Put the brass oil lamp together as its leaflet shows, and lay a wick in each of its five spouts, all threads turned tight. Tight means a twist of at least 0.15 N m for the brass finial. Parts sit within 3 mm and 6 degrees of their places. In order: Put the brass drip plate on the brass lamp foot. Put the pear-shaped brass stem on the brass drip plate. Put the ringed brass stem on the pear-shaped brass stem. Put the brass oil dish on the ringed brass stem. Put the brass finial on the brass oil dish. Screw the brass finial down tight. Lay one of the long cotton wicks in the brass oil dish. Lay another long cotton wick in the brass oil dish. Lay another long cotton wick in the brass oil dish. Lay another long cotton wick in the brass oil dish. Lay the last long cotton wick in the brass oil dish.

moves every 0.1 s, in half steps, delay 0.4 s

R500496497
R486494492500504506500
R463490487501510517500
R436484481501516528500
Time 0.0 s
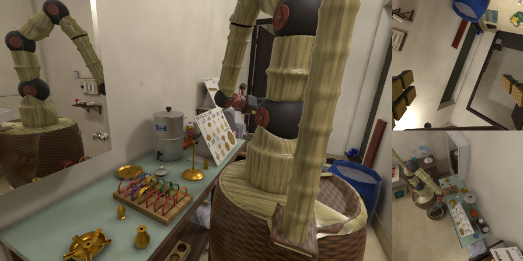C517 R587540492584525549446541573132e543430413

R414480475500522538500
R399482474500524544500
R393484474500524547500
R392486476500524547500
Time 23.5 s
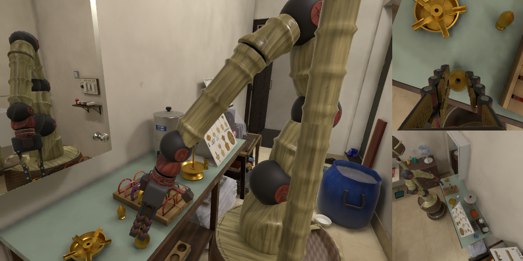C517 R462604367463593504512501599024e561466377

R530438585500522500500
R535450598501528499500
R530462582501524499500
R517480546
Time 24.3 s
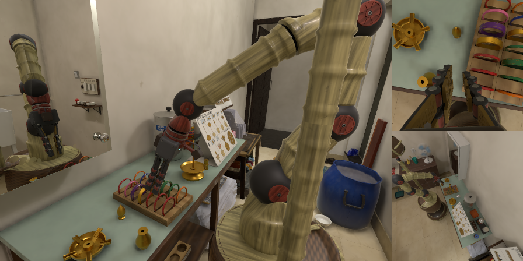C517 R469581389464593509530502595017e586467372

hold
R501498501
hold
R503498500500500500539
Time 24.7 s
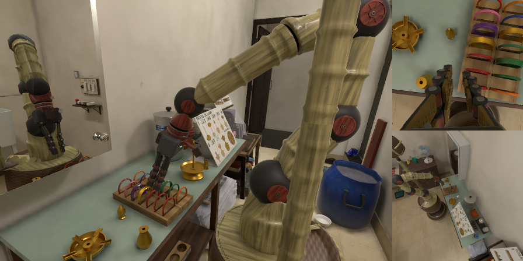C517 R470581390464593511531501595017e586467372

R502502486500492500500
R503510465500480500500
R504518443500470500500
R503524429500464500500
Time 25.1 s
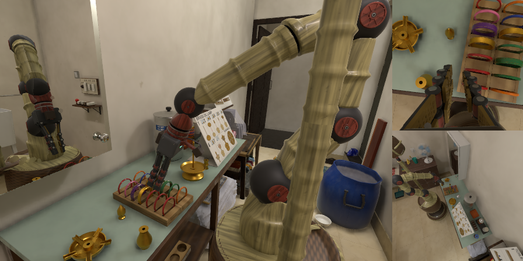C517 R470581390464593511531501595017e586468372

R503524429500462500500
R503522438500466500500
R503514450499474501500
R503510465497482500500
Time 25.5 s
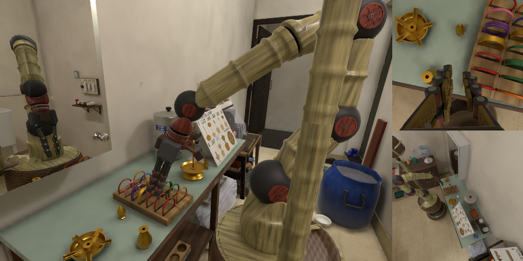C517 R470584381463593506516500599023e585468375

R502504480497488500500
R503500491
hold
hold
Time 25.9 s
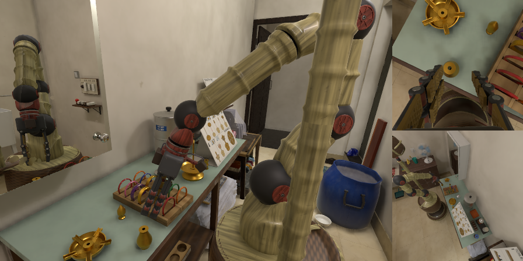C517 R470589369462593499495499600056e583468378

hold
R494514500
R487532499
R483546501
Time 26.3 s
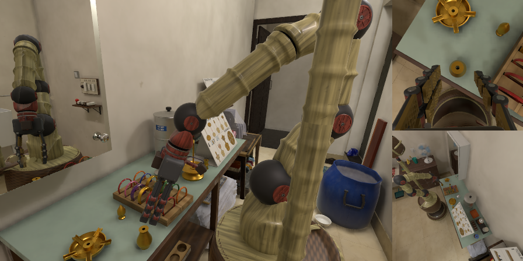C517 R470589368463593497491500600056e582468378

R483546501501500501500
R484544499
R487538499
R490530499
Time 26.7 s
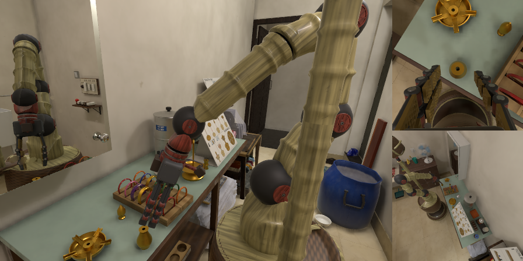C517 R467595367463593497491500600056e575467377

R493520499
R497508500
hold
hold
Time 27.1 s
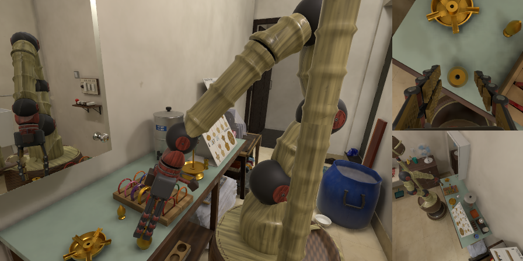C517 R464604367463593497492500600056e564467376

hold
R503498500500500500461
hold
hold
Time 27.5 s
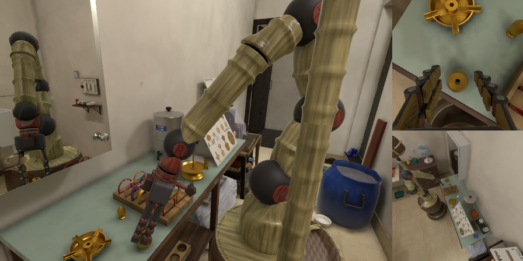C517 R463606367462593497492500600056e562467376

hold
hold
hold
hold
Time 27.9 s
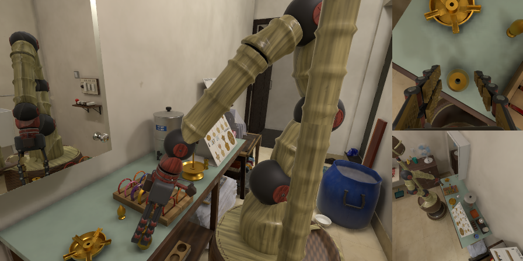C517 R463606367463593497491500600055e562467376

hold
hold
hold
hold
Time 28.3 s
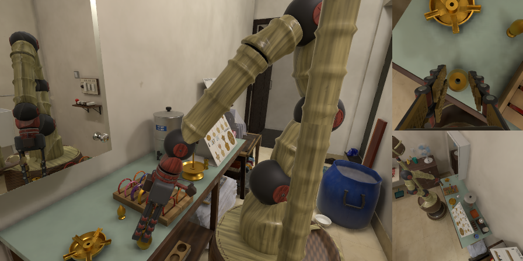C517 R463606367463593497492500600029e562467376

hold
hold
hold
R501474501
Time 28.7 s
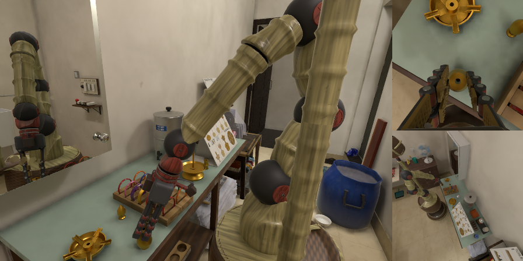C517 R463606367463593497492500600027e562467376

R503446506
R508422521500502500500
R517414540500506500500
R524422566500518500500
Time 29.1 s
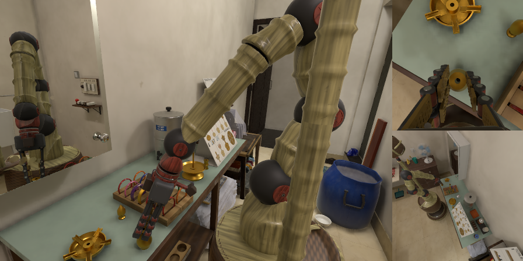C517 R463604367463593497492500600026e564467376

R529434587500528500500
R532446598501534501500
R535450603503536500500
R536454605503536500500
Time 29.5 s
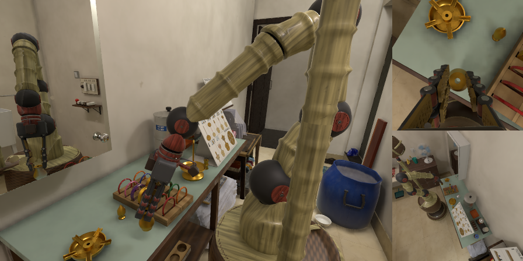C517 R466589374463593498497500600026e579467375

R535454606501536499500
R536454605503536500500
R536452605503536500500
R536452605503536500500
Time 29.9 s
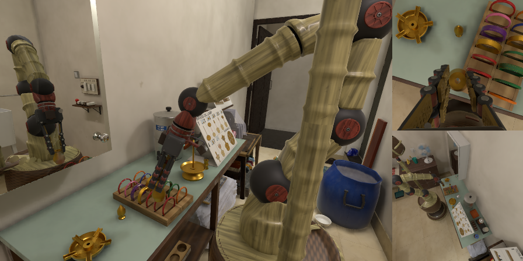C517 R473579394463593506520501598026e589469367

R536454605501536499500
R536454605501536499500
R536454605503536500500
R536452605504538498500
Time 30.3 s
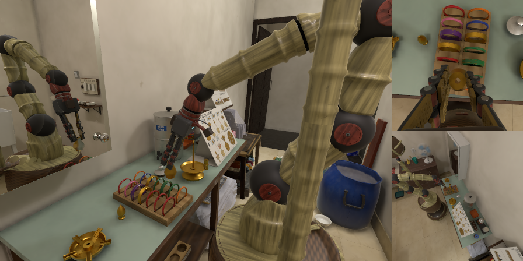C517 R480570415465593515543502590026e588469356

R538452603503536497500
R536454605501536499500
R538456603503536500500
R534460595503532500500
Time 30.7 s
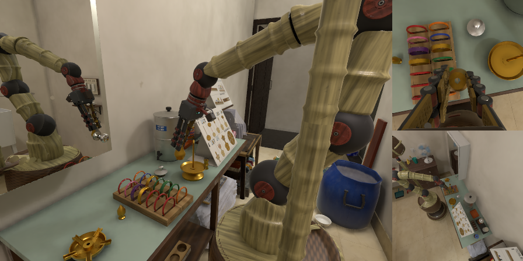C517 R486561436470593523564502577026e580467352

R531466581503528500500
R525476567503518500500
R520486552503510500500
R516492539
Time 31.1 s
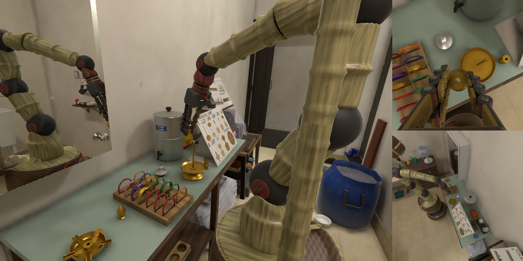C517 R493553457477593529580502560026e570464355

R511496529
R509496517
hold
R503496500
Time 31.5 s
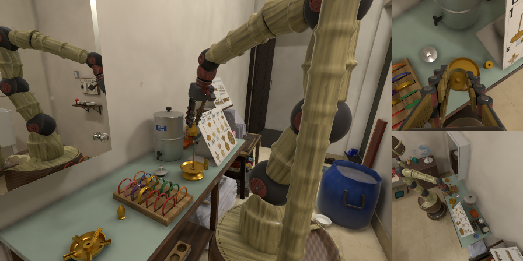C517 R497551468479593531585501552026e565463359

hold
hold
hold
R501496499
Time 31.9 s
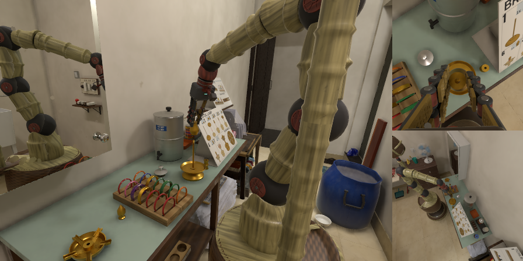C517 R498551470480593532585501552026e564463360

hold
hold
R501496499
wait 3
R501500499
R501506499
R503510500497500500500
R503508500
R503508500
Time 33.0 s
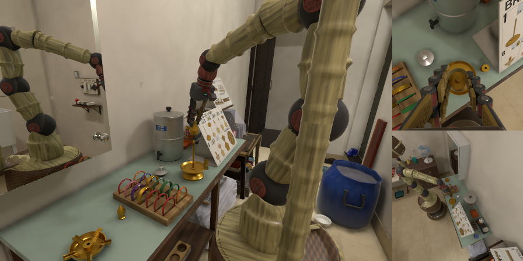C517 R498551470480593532585501552026e564463360

R501508499
R501508499
R501508499499500501500
R503508500
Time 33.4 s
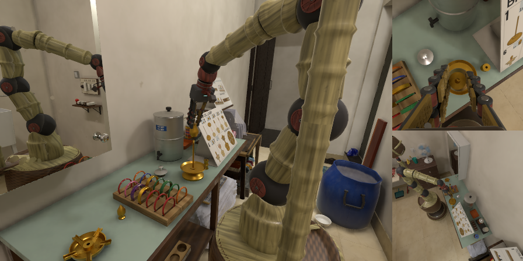C517 R498553470480593531585502552026e563463362

R503508500
R503506500
R501506499
R501504499
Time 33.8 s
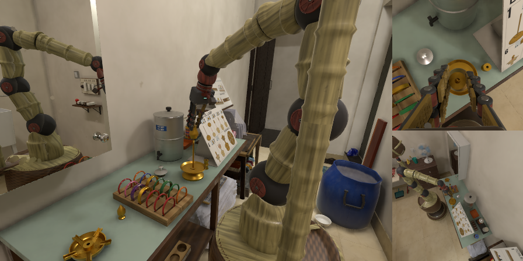C517 R498556470479593530585502552026e563463362

R501506499
R503506500
R503506500
hold
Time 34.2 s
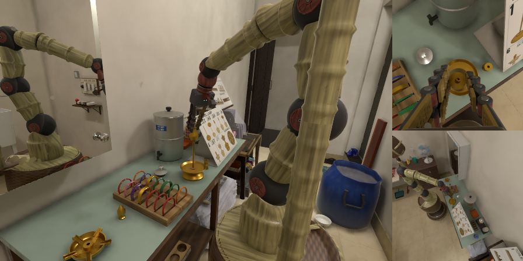C517 R498558470479593530585502552026e562463363

hold
hold
R501518499
R501540499
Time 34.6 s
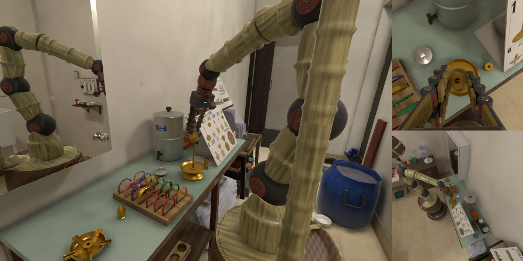C517 R498560470479593530585502552026e562463363

R503558500
R503560500
R503562500
R501562499
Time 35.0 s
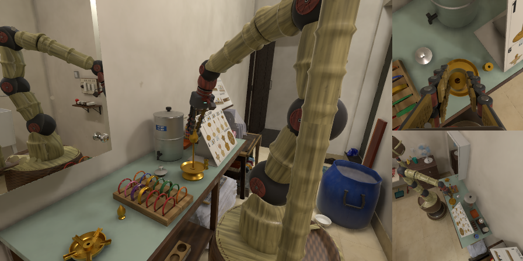C517 R498563470479593530585502552026e561463365

R501562499
R503562500
R503556500
R503548500
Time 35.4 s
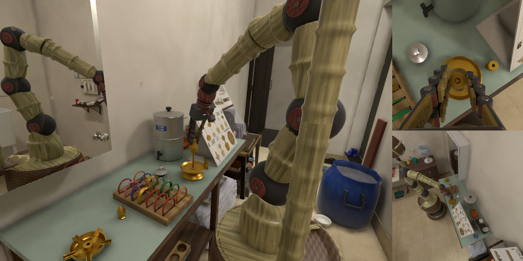C517 R498576470479593530585502552026e558463370

R503534500
R503524500500500500530
R503510500
hold
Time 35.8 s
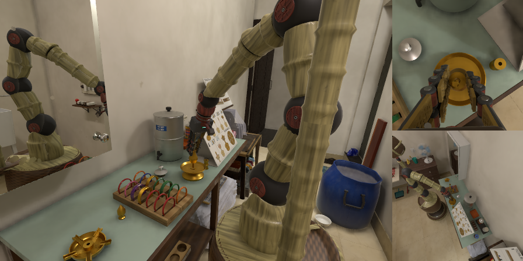C517 R498589470479593530585502552026e555464376

hold
hold
hold
hold
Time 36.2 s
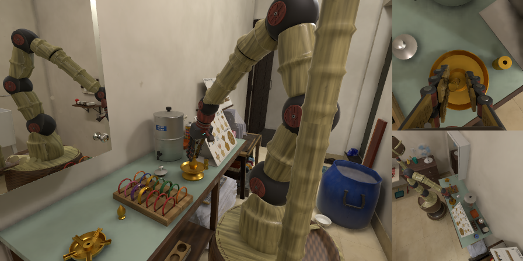C517 R498594470479593530585503552026e553465378

hold
hold
hold
R511478483
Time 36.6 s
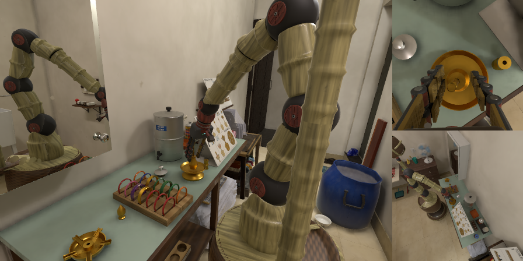C517 R498594470479593530585502552053e553465378

R522456468500502500500
R534434455500512500500
R539426452496524499500
R547414462496534499500
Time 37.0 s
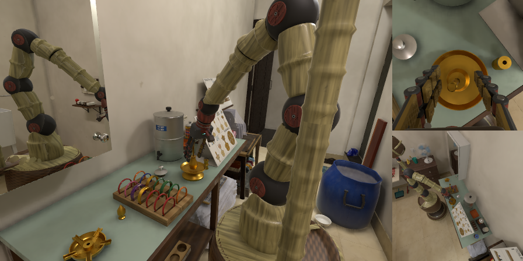C517 R498593469479593530585502552056e555465376

R553408478494540497500
R556418516494544497500
R553440555493544496500
R537494581493544496500
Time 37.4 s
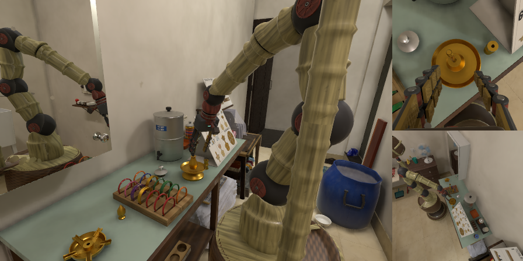C517 R506578460484593532592503539056e565465359

R516542589494544497500
R498578575494544497500
R491586560497542497500
R489580541499536499500
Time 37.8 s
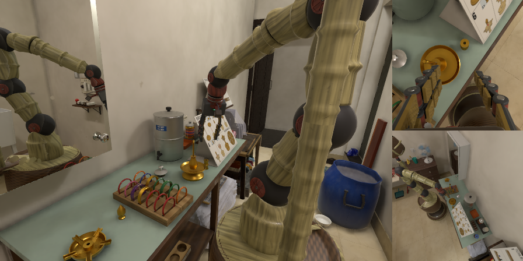C517 R516568471496595531600502506056e563463360

R491566530499528499500
R492548520500520500500
R493532516500514500500
R497516506500508500500
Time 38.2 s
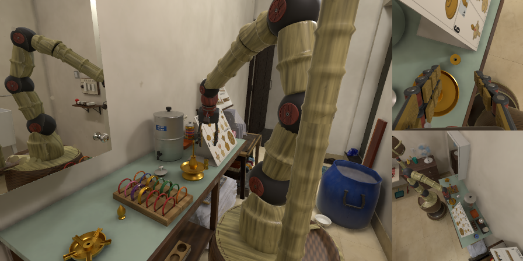C517 R514585482506596527598500478056e552464382

R500504503
hold
hold
hold
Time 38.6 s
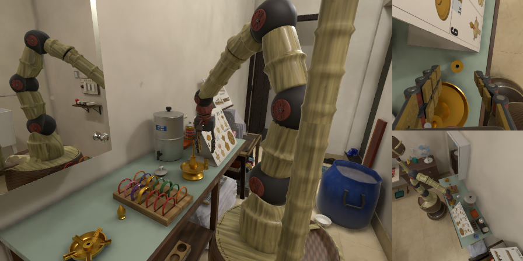C517 R513592485509596525595499469056e547465391

R503514503
R504534507
R506546511
R505546513503500500500
R506544511
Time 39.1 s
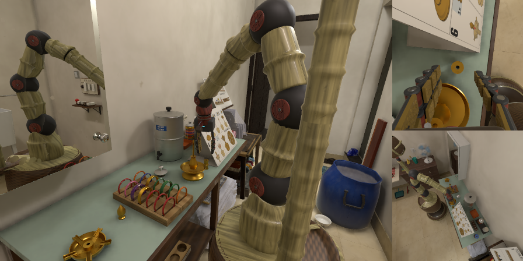C517 R513592485508596526595500470056e547466392

R506540508
R504530507
R503522506
R501510501
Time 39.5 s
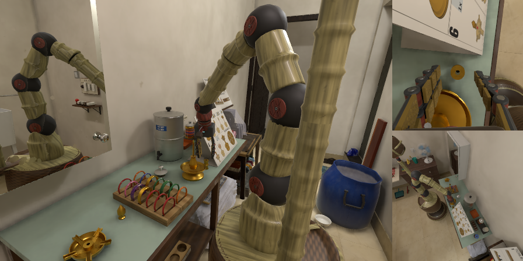C517 R514603488509596526595500469056e544468399

hold
hold
hold
hold
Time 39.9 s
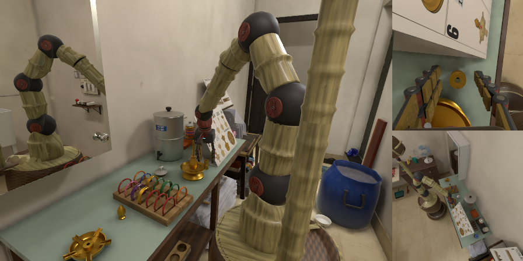C517 R515608490509596526595500469056e542470403

hold
R501496499500500500460
hold
hold
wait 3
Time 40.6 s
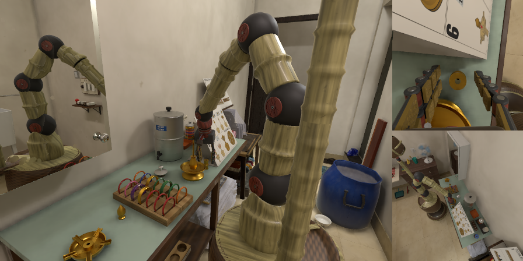C517 R515608490509596527595500470056e542470403

hold
hold
hold
hold
